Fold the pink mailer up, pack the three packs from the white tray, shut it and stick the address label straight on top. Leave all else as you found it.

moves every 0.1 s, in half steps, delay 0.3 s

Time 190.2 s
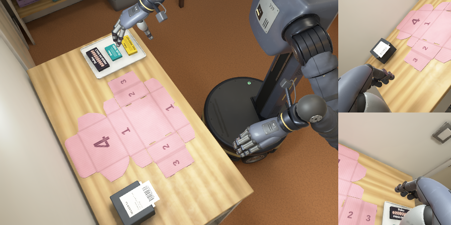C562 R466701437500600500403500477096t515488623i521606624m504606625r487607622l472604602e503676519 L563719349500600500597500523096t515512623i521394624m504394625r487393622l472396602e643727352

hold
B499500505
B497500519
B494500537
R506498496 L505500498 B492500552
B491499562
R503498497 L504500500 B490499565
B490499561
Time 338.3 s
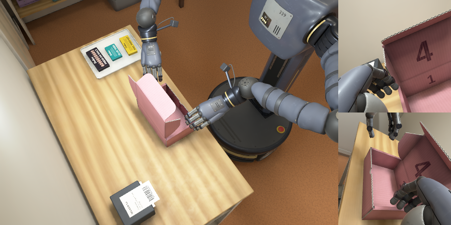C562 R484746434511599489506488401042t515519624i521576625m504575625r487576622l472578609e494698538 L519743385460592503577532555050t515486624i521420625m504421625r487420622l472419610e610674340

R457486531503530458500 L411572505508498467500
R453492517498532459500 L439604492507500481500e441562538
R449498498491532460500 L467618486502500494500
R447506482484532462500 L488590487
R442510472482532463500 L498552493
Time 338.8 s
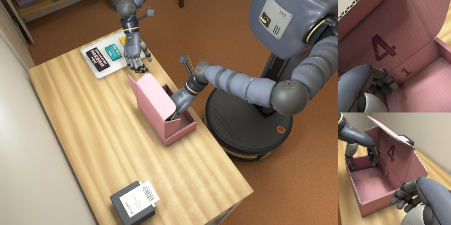C562 R473741441545587482473494404042t515519624i521576625m504575625r487576622l472578609e496699542 L499757393497600498583503556050t515486624i521420625m504420625r488420622l472419610e577671359

R443512468481532465500 L501530498
R442512466481534465500 L504538500t501498501
R437516462481534465500 L505538498
R435518457483532466500
R437512438487520478500 L506538496t504499501
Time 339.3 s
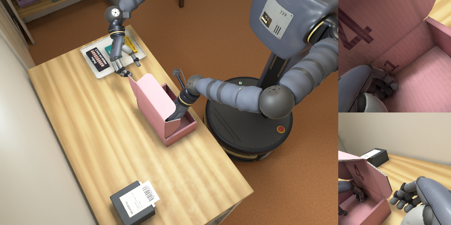C562 R459742435563562453443495418042t515519624i521576625m504575625r487576622l472578609e495706535 L496771392498600499583502556051t513487623i521420625m504421625r488420622l472419610e572682362

R442506421495510492500 Lt504498501
R462502437499504497500 Lt505498502
R485504471
R493504495 Lt505498502
Lt505498501
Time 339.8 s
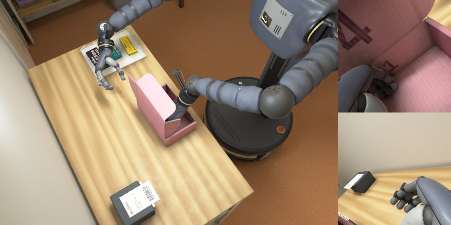C562 R444743419563542435428500431042t515519624i521576625m504575625r487576622l472578609e494713514 L496771392499600500583501556051t513486624i521420625m504421625r488420622l472419610e572683362

R494504498 Lt506498501
R512508474
R531512452 Lt507498501
R541512464500500500500
R541506494499502502500 Lt507498501
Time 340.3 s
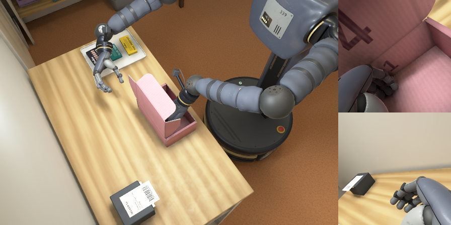C562 R443743417562542434428499431042t515519624i521576625m504575625r487576622l472578609e494712509 L496771392499600500583501555050t513486625i521420625m504421625r488420622l472419610e572683362

R538502512497504503500
R539502515494504504500
R542500507493504506500e506498558 Lt508497500
R545500500493504508500e502492546
R542500486493504506500t502495501e502488530
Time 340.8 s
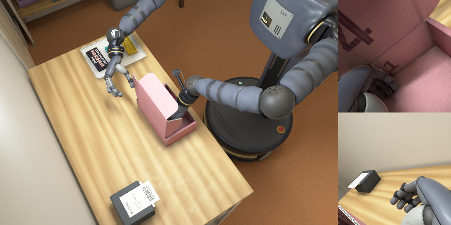C562 R455744413560542432426497432041t514520624i521576625m504575625r487576622l472578609e495715519 L496771392499600500583501555050t513486625i521420625m504421625r488420622l472419610e572683362

R538498473497504503500e498490510
R531496462497504501500t504493501e495486496 Lt509496501
R525498456498504499500t504494501e491482484
R514500452501506498500e488482470
R502502449501506498500t502501500i500497500m500498500r500497500l500498500e490484464
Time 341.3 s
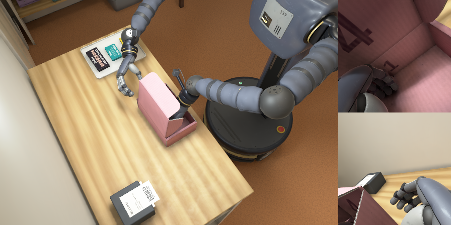C562 R466743412555542428424489436040t513520624i521576625m504575625r487576622l472578609e496713530 L496771392499600500583501555051t514486624i521420625m504420625r488420622l472419610e572683362

R497502463t501509499i500496500r500494500l500494500 Lt509497501
R495504479500502500500t500510499
Rt500509499i500497500m500499500r500496500l500495500 Lt509496501
R496506494t500507499i500497499m500498500r500496500l500496500 Lt509496501
R498506495t500506499i500497499m500497500e497488497
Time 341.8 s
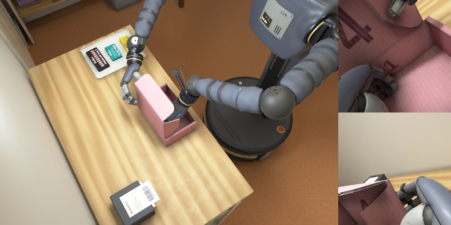C562 R469742401552542426422489439039t515519624i521573625m504573625r487572622l472574609e494709523 L496771392499600500583501555050t514486624i521420625m504420625r488420622l472419610e572683362

R498506495501502498500i500497499r500497500l500497500
Rt500504500i500498500m500498500r500498500
R495506496m500498499r500498500l500498500
R496506494t501504499i500498500r500498500 Lt509496501
R498506495t501504499i500498500m500498500r500498500l500498500
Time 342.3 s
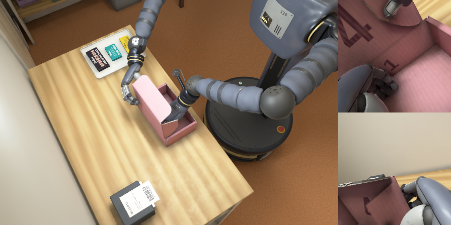C562 R470742401551542425421489440028t515526623i521568624m504570625r487567622l472569609e493708523 L496771392499600500583501555050t515486624i521420625m504420625r488420622l472419610e572682362

Rt501504499m500498500r500498500e496488499
R495506496500502500500 Lt510496500
R496506494t501503500i500498500m500498500r500499500l500499500
Rr500499500l500498500
R497506497t501504500
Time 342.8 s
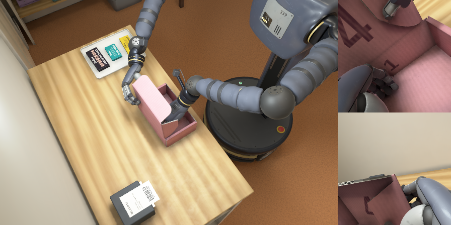C562 R470742401551542425421489440022t515529623i521566625m504567625r487564622l472566609e493707522 L496771392499600500583501555050t515486625i521420625m504420625r488420622l472419610e572682361

Rt501505499i500497499m500498500r500498500l500498500
Rt501506499i500496499m500498500
Rt500503500i500497500r500499500
R496504499t500499500i500501500m500501500r500501500l500501500
R497504501t500497500i500503500m500503500r500503500l500502500
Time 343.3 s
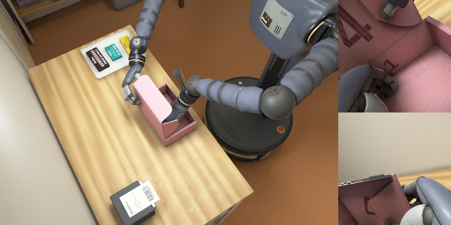C562 R471742400550542424420488441018t515532623i521564625m504565625r487562622l472564609e493707523 L496771392499600500583501555050t515486624i521420625m504420625r488420622l472419610e572683361

R497504503503498499500t500496500i500504500m500505500r500504500l500504500
R495504507t500495500i500504500m500505500r500505500l500505500
R495504509500498500500t501492500i500506500m500507500r500509500l500509500
R496506511t501490500i500507500m500506500r500511500l500511500
R495506513500498500500t501490501i500506501r500508500
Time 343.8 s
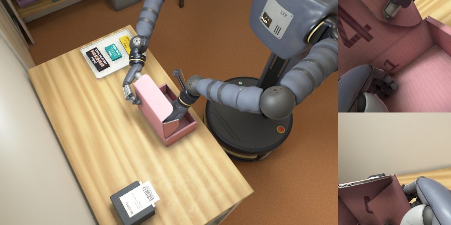C562 R471742401551542425421489440024t514529623i521568625m504568625r487565622l472566609e493706523 L496771392499600500583501555050t515486624i521420625m504420625r488420622l472419610e572683361

R492506521501496498500t500491501i500503500
R488506532
R482508542505500498500i500499500m500501501
R477508545512506496500i501500500r500499500e498458529
R473506543515510495500t501510499i500496500m500499500r500495500l500495500e495440524
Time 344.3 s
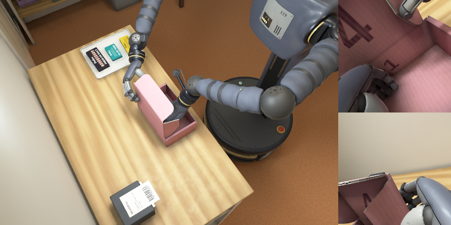C562 R471742406553542426422489438045t515516624i521576625m504575625r487576622l473578609e493705527 L496771392499600500583501555050t515486624i521420625m504420625r488420622l472419610e572683361

R472506541517512495500t501520497i500491499m500495499
R477506534515510495500t502528494i499487498m500493498r500502500l500501500 Lt509496501
R483506517t499496501i500503500m500501500r500504500
R490506503i500507501
R494506498502500501500
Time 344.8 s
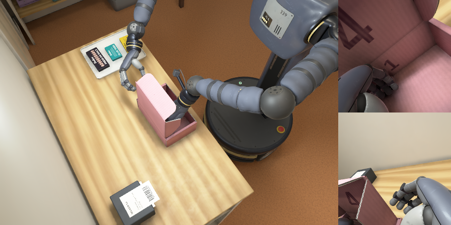C562 R466743419549549428418498443030t516527623i521571625m504573625r487571622l473574609e493695534 L496771392499600500583501555050t515486624i521420625m504420625r488420622l472419610e572682361

Rt500493501
hold
R494502504506504502500t500494500i500505500m500506500r500505500l500505500 L506520502t503492500i500506500m500506500r500507500l501505500
R498498523519516513500t500486500i500514500m500514500r500514500l500510500 L509468503t501488500i500512500m500512500r500512500l501511500e508472495
R503492539528526521500t500486500i500514500m500514500r500514500l500510499 L514414507496500505500t500488499i500512500m500512500r500512500e521434489
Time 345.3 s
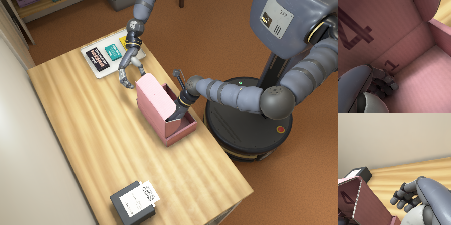C562 R465743420548550428417499444041t515519625i521575625m504575625r487576622l473578610e493691535 L496771392499600500583501555050t515486625i521420625m504420625r488420622l472419610e572682361

R509484550531530526500e513388505 L523382508497508509500t498496499i500505500m500504500r500505500l500505500e537422480
R513484552533530527500l500503499e517404500 L533400508496520511500t500486497i499506499m500503499r500504500l500505500e549438471
R509492550535530526500e517424495 L535448502496536518500t499498500i500504500m500504500r500503500e558472459
R492498550538522525500l500501500e515442493 L533488497494546521500e563502451
R465504555541508522500e512456496 L533502497496550522500t500495499i500504500m500502500e570518449
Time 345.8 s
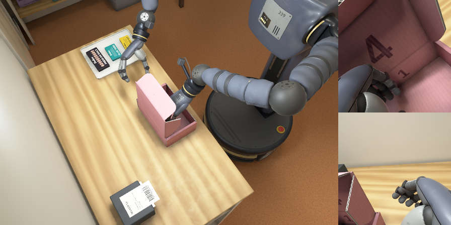C562 R465742429524570433408495461070t515505625i521590626m504589625r487590622l473589609e495673537 L500753393496600498586505551027t516474624i521432625m504431625r488432622l473429610e576671359

R442508558543496516500e508476501 L535502498496548522500t500502500i500500501m500501500e571524452
R430510555541486511500l500501500e503494503 L534500500496544522500t501491498i500504499m500503499e569526457
R426512551536480507500e498504499 L530500500495542519500t499504501i500498500m500500501
R422514550534478506500l500501500e495508492 L524502492500540517500i500499500m500499500
R420516549536478507500e491512484 L520506482505540517500
